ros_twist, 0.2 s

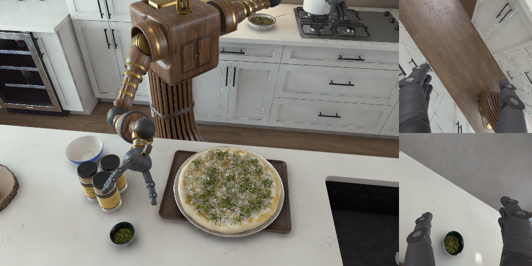R 699 -668 220, 72 -65 -22, -45 -69 57, 126, tips 0 -75 145, 23 74 147, 0 74 147, -23 74 147. L 456 692 294, 40 -3 -92, 13 -99 9, 126, tips 0 76 145, 23 -74 147, 0 -74 147, -23 -74 147. Camera 1244 -830 979, -57 44 -69, 61 79 -1

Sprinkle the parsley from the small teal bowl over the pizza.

right_twist: {linear: {x: -0.001, y: -0.066, z: -0.080}, angular: {x: 1.08, y: -0.15, z: -0.86}}
right_gripper: {position: 0.126}
right_thumb: {thumb_x: 0.000, thumb_y: 0.000, thumb_z: 0.000}
right_index: {index_x: 0.000, index_y: 0.000, index_z: 0.000}
right_middle: {middle_x: 0.000, middle_y: 0.000, middle_z: 0.000}
right_ring: {ring_x: 0.000, ring_y: 0.000, ring_z: 0.000}
left_twist: {linear: {x: 0.000, y: 0.000, z: 0.000}, angular: {x: 0.00, y: 0.00, z: 0.00}}
left_gripper: {position: 0.126}
left_thumb: {thumb_x: 0.000, thumb_y: 0.000, thumb_z: 0.000}
left_index: {index_x: 0.000, index_y: 0.000, index_z: 0.000}
left_middle: {middle_x: 0.000, middle_y: 0.000, middle_z: 0.000}
left_ring: {ring_x: 0.000, ring_y: 0.000, ring_z: 0.000}
